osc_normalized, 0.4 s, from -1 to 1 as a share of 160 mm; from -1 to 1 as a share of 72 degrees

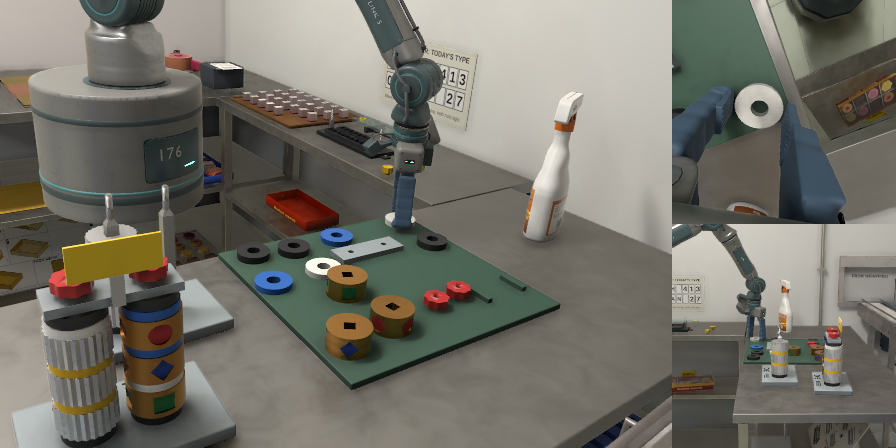R 605 165 29, -5 9 -99, -50 86 11, 60. Camera 1083 -844 477, -48 78 -41, 83 55 7

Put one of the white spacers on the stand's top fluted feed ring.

[0.000, 0.002, -0.024, 0.000, 0.000, 0.000, -0.34]
